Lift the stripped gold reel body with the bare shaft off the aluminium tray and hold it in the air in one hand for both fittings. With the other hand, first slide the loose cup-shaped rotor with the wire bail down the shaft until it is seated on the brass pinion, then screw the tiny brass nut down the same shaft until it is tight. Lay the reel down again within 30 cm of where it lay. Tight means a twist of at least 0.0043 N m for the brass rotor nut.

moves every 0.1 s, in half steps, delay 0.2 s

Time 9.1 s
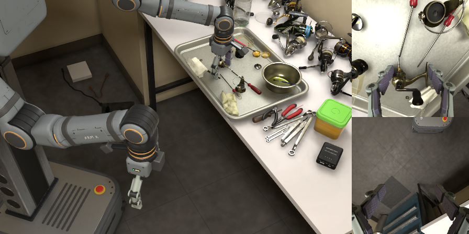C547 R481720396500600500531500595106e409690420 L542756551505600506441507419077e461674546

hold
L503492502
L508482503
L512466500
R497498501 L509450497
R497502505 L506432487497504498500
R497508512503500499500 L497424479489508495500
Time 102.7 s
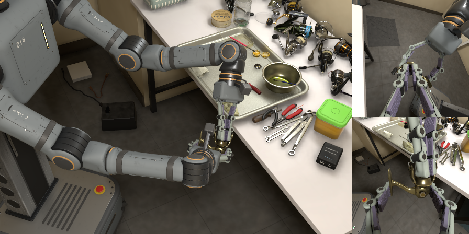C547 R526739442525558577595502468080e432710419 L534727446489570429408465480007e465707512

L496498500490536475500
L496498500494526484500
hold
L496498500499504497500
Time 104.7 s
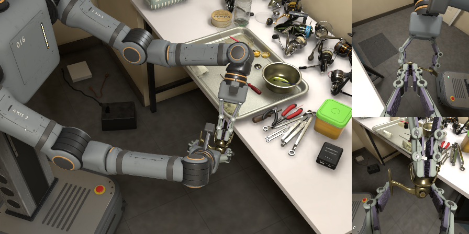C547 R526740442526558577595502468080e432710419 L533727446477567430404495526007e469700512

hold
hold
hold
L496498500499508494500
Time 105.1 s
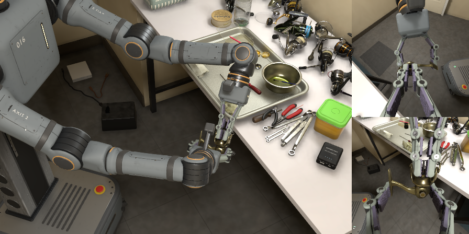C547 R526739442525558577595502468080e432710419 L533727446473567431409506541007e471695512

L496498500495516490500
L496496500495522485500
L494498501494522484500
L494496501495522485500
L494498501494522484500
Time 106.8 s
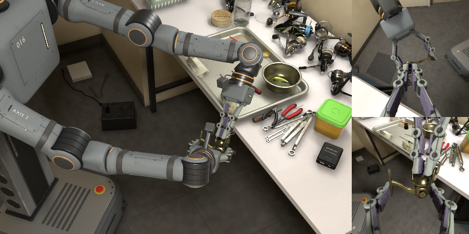C547 R526739442526558578595501468080e432710419 L533726446467569435426524563007e475682510

R494496501 L499462528
R494494501501500498500 L493452536495498504500
R492488502507500497500 L482458536491496511504
R490486501512500496500 L468468532485496519500
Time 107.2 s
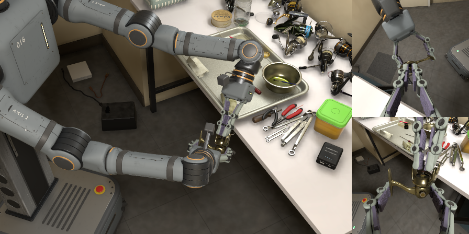C547 R526739442525558578595502468080e432710419 L534724448467569435426525563007e475684511

R487482501519500493500 L461474527480494523506
R486478500522500492500 L455478521478492526500
R484476502523500491500 L453482517477492528500
R483476501524498492500 L453484515476492530500
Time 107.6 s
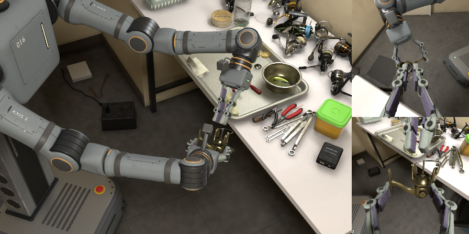C547 R524737442527551582595501468080e430713417 L530717454464559428422522558013e472697518

R483476501524498492500 L454486513476490530505
R484476499524498492500 L456486510475488527500
R484476502522500492500 L458488506475488527500
R484476502522500492500 L460490503475488527500
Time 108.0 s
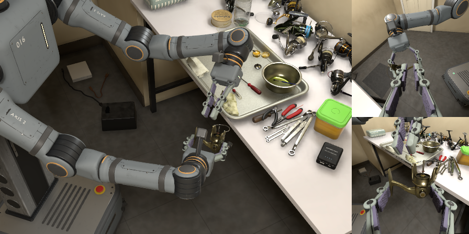C547 R522733442528538588595501469080e427715416 L522714456460542419415516550018e467709523

R484476502523500491500 L461492501475488527505
R483476501524500492500 L464496501474488526500
R483474501524500492500 L466498497475488524500
R483476501523500494500 L470502495475486524500
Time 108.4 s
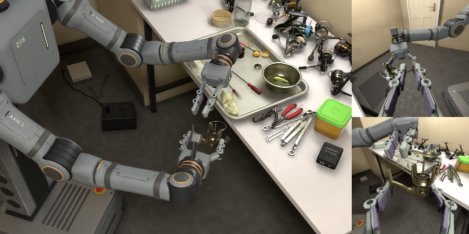C547 R520730443530526592595501469080e425717415 L517713457461527412410510543023e461716527

R484474502523498491500 L472502489476486523503
R484474502523498491500 L474504478479488518500
R484476502522500492500 L475502469486492510500
R488484500515500495500 L479502463492496505500
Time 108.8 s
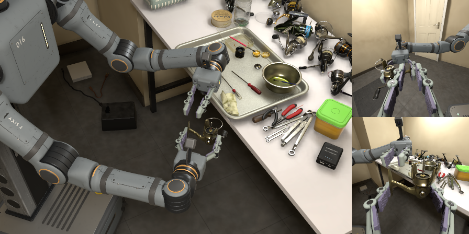C547 R517726443530510595595501469080e422720414 L511713456467506406406502533026e451726530

R493490500 L482500462
L486498467
L488498474
hold
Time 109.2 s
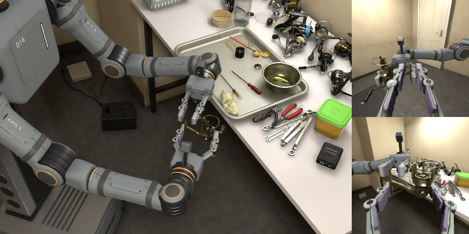C547 R516723443531501595595501469080e421721415 L508714450469500405405500531026e448728527

L494498494
hold
L497498501500500500474
hold
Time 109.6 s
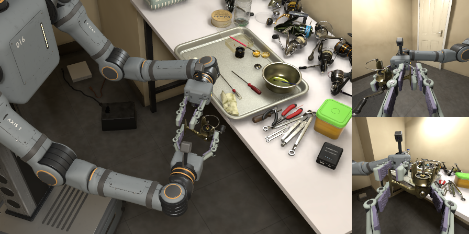C547 R516723443530501595595501470080e421721415 L507714447469500405405501531026e447728525

hold
hold
hold
hold
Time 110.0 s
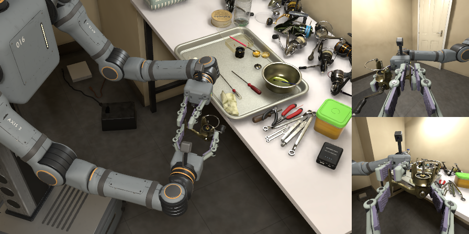C547 R516723443530501595595501470080e421721415 L507714447469500405405500531007e447728525

hold
hold
hold
hold
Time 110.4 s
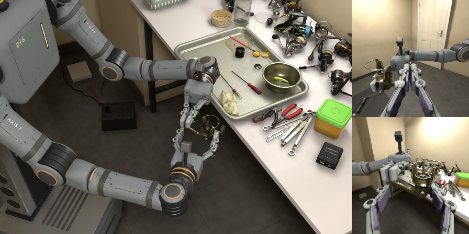C547 R516723443530501595595501470080e421721415 L507714446469500405405501531002e447728525

hold
hold
R499496502
hold
hold
R497496501500500500520
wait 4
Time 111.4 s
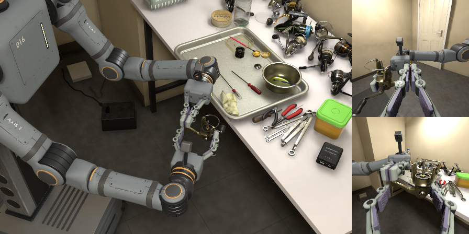C547 R516723443530501595595501470083e421721415 L507714447469500405405501531002e447728525

hold
R494500494
R490500479
R485498464 L501496513
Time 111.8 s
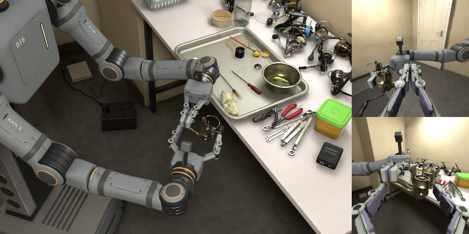C547 R516723443530501595595501470100e421721415 L507714447469500405405500531002e447728525

R482498458 L505492532
R480498456 L513488554503496499500
R482498458 L518488569507494500500
R484498466 L519490577515488503500
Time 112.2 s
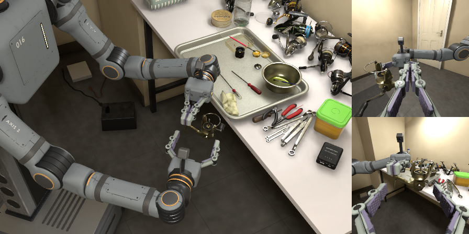C547 R513723436530501595595501470100e420721410 L508713451470500405405500530002e448728528

R490496479 L522494581523482505500
L525496583531476508500
L526500586535474508500
L527502584535474508500
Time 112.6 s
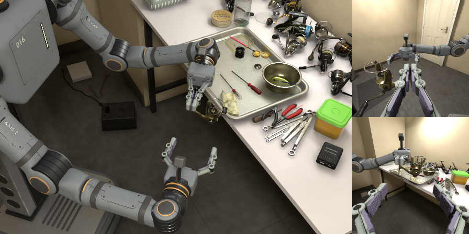C547 R512723431530501595595501470100e419720408 L512713463478510403403495522002e448728537

L524506585535476508500
L525508583535474508500
L524508585535474508500
L526512586535474508500
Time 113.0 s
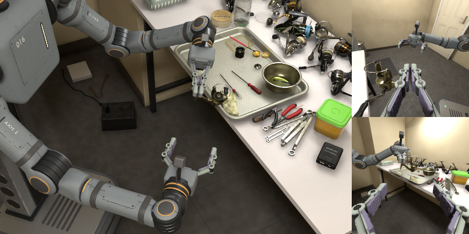C547 R512723431530501595595501470100e419720408 L516714478492530405401487505002e448726552

L525514587535474508500
L525516587535474508500
L525516587537474509500
L525518587537474509500
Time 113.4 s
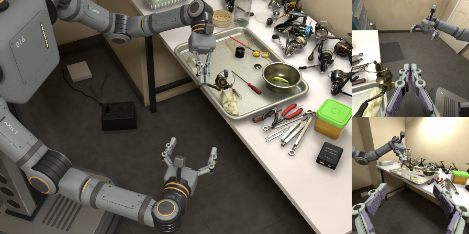C547 R512723431530501595595501470100e419720408 L521716493504549413403482485002e448721565

L525518587538474508500
L523522586538474508500
L522522583536474507500
L521524582537474509500
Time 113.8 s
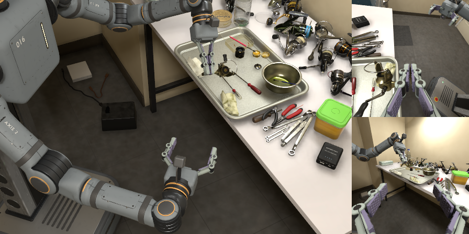C547 R512723431530501595595501470100e419720408 L526720509513568428408482466002e448715574

L520526580537474509500
L520528580537474509500
L518530576538474508500
L517530573538474508500
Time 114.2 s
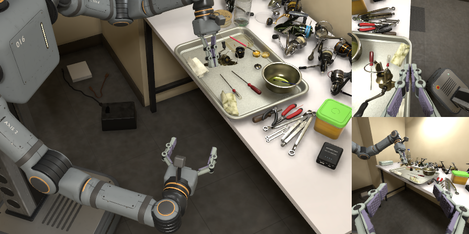C547 R512723432530501595595501470100e419720408 L530725523519582446415486448002e449711577

L516532567538474508500
L515532565537474509500
L514534559537474509500
L513538558538474508500
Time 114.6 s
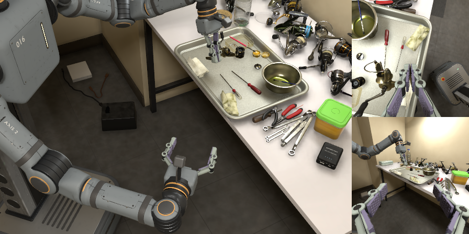C547 R512723432530501595595501470100e419720408 L534730536521593469425495434002e450711575

L510544554540474509500
L510548551535476508500
L508554546526482507500
L507558538517490504500
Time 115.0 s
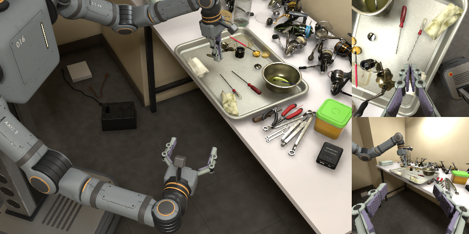C547 R512723432530501595595501470100e419720408 L537739548518598496438508422002e453715567

L505560529509496501500
L501548520
hold
hold
